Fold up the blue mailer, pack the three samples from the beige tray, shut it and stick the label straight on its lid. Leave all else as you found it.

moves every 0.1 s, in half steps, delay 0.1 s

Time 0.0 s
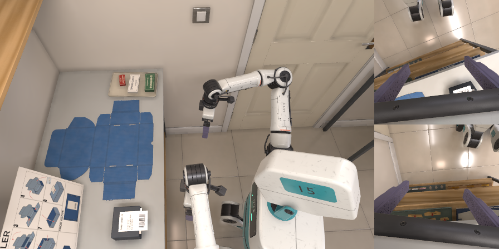C559 R523763408500600500483500402128e595703429 L504741312500600500482500402128e518686239

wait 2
R502500501500502500500
R505500504499506502500
R507498508496508502500
R508498509496510502500
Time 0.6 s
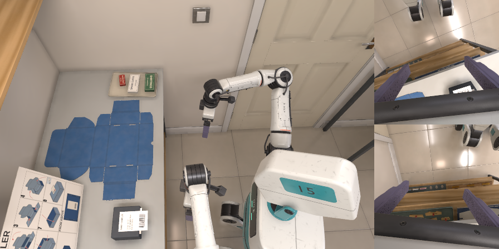C559 R524763409499600499479498402128e596704430 L504741312500600500482500402128e518686239

R510500510496514502500e519512505
R514500511493516502500e523516506
R514500511490518502500e525524510
R514504511490520502500e524530512
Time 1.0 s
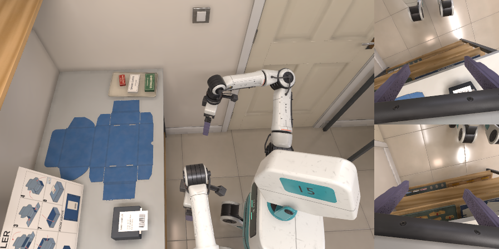C559 R526762411497600493467493406128e601708431 L504741312500600500482500402128e518686239

R515506510489522501500e524534512
R515506504486522502500e524538512
R513508500485522503500e520542511
R511512496484522500500e516550513
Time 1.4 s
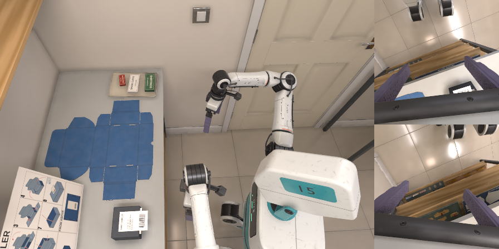C559 R529764412493599485454484413128e605715433 L504741312500600500482500402128e517686239

R506512492483522499500e508550512
R503512487482520501500e502550510
R499514479480518499500e497558510
R495514471480514497500e487558510
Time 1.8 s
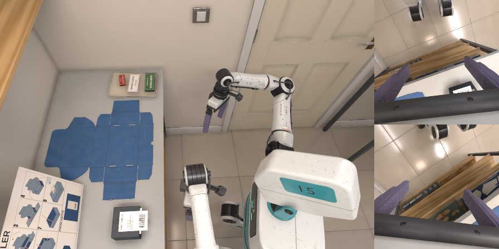C559 R530766410489596473441472424128e607727436 L504741312500600500482500402128e517686239

R492510465481512495500e475556508
R484506462483510496500e467556507 Le499500502
R474504462486508499500e459550506
R460496463487508500500e451540504
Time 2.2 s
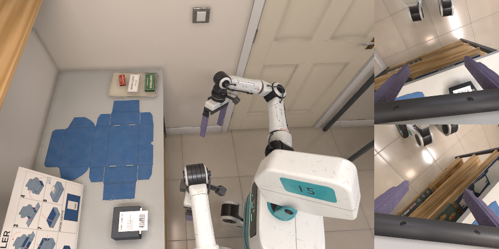C559 R527768402489591460434463435128e602739438 L504741312500600500482500402128e517686239

R452492464489508501500e443530501
R448486463492506504500e443524498
R447482457495504503500e441512496
R448478456496504502500e438500494
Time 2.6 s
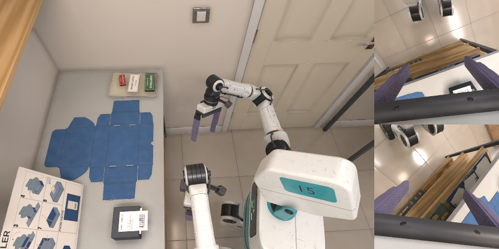C559 R515765392485588454431458441128e586747438 L504741312500600500482500402128e517686239

R449472454497504503500e438494491
R451468453502504504500e438484488
R454466452505502504500e439472487
R458466451507502503500e438464484
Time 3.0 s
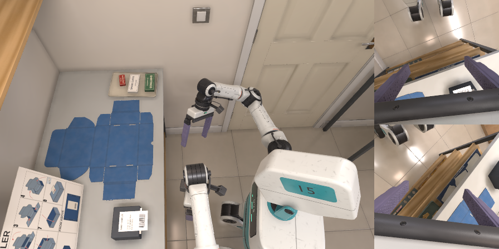C559 R506760383483588455430458443128e575746436 L504741312500600500482500402128e517686239

R462464454512504504500e445460482 Le500502500
R465460457513504506500e452452480
R467460461513506506500e456450478
R469462465513508506500e460450476
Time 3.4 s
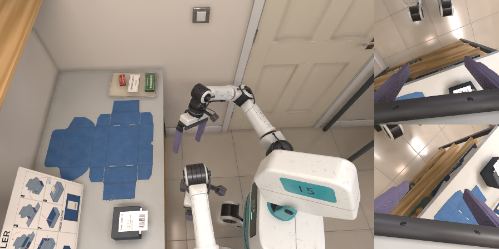C559 R497751373480591464429461441128e562736431 L504741312500600500482500402128e517686239

R474462469515508507500e470446476
R476462473517508508500e476446476
R479464475515508510500e483446476
R482466481514510508500e490444477
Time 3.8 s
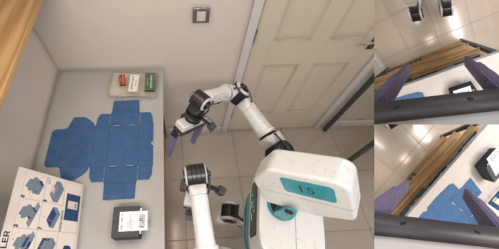C559 R492743366474594477427465441128e555724425 L504741312500600500482500402128e517686239

R483466486514510508500e495448478
R486468489514508508500e493456477
R488472490512508507500e496462479
R491474492509508508500e499464482
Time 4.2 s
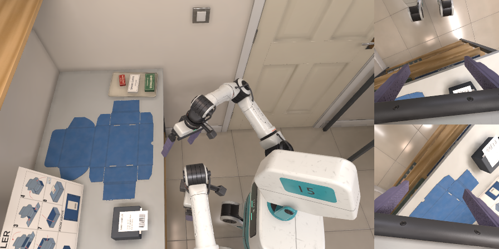C559 R488735363466594491425467443128e552711419 L504741312500600500482500402128e517686239

R494478495509508508500e501470486
R494482498508506506500e502476488
R494486498506504505500e503480490
R497490497505504504500
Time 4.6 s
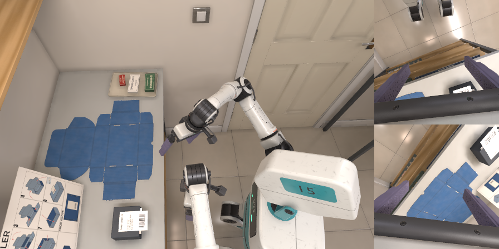C559 R487731362462592497424467444128e553706416 L504741312500600500482500402128e517686239

R498494499
hold
hold
hold
hold
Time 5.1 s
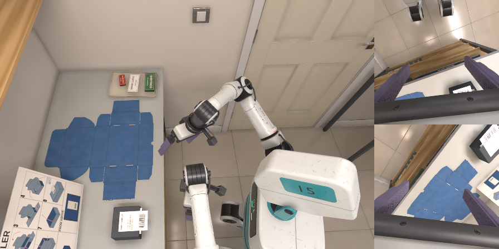C559 R486730362461592499423467445128e553704415 L504741312500600500482500402128e517686239

B500500496
B500500489
B500500480
B500500472
R502500501 B500500464
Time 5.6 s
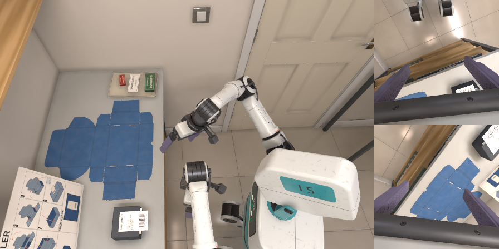C559 R488730366461592501422467447128e556704417 L505741315500600500479500402128e515686242

B500500457
L500500503 B500500451
B500500445
B500500439
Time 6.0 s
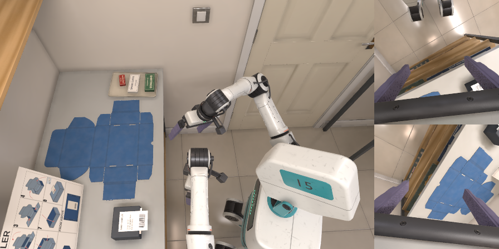C559 R500730381461592506415467460128e578704422 L508741329500600500465500406128e507686257

R502500501 B500500433
B500500429
B500500426
B500500423
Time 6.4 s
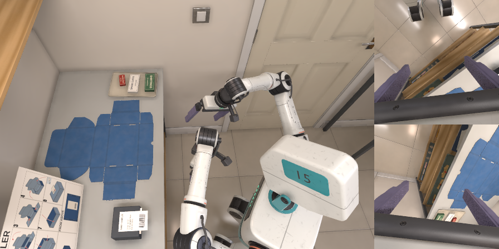C559 R516730397463592513409467476128e597704423 L515741345500600500448500414128e501686272

B500500421
B500500419
B500500419
B500500420
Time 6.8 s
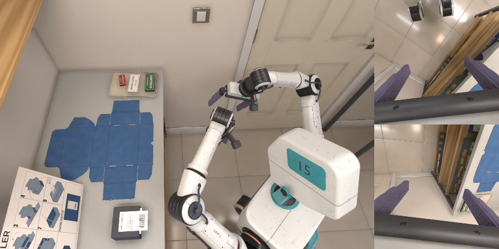C559 R543730414467592522406467499128e628704419 L529741363500600500429500430128e497686296

B500500421
B500500423
B500500426
B500500429
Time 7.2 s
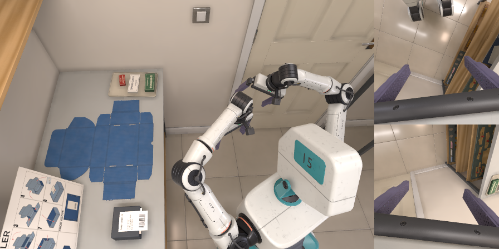C559 R576730424474592530409467524128e662704404 L549741379500600500413500452128e501686325

B500500434
B500500439
B500500445
B500500451
